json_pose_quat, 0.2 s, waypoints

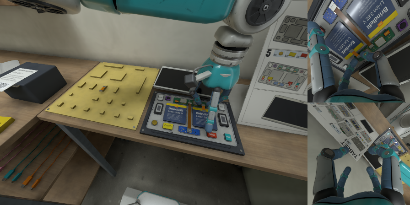R 442 -182 382, 10 -26 -96, 1 97 -26, 60, tips 0 -37 123, 36 0 123, 0 36 123, -36 0 123. L 411 -70 24, 1 0 -100, 0 100 0, 13, tips 0 13 123, 93 0 111, 0 -13 123, -96 0 108. Base. Head 13 46. Camera 156 18 258, 68 16 -72, 22 -97 0
{"right": {"position": [0.442, -0.182, 0.382], "rotation": [0.052, 0.000, 0.990, -0.130], "gripper": 0.060, "thumb": [0.000, -0.037, 0.123], "index": [0.036, 0.000, 0.123], "middle": [0.000, 0.036, 0.123], "ring": [-0.036, 0.000, 0.123]}, "left": {"position": [0.411, -0.070, 0.024], "rotation": [0.007, 0.001, 1.000, 0.001], "gripper": 0.013, "thumb": [0.000, 0.013, 0.123], "index": [0.093, 0.000, 0.111], "middle": [0.000, -0.013, 0.123], "ring": [-0.096, 0.000, 0.108]}, "base": [0.000, 0.000, 0.000], "head": [0.227, 0.797]}

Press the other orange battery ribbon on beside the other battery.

{"right": {"thumb": [0.000, -0.036, 0.123], "index": [0.037, 0.000, 0.123], "middle": [0.000, 0.037, 0.123], "ring": [-0.037, 0.000, 0.123]}, "left": {"position": [0.412, -0.062, 0.034], "thumb": [0.000, 0.013, 0.124], "index": [0.096, 0.000, 0.108]}, "head": [0.224, 0.795]}
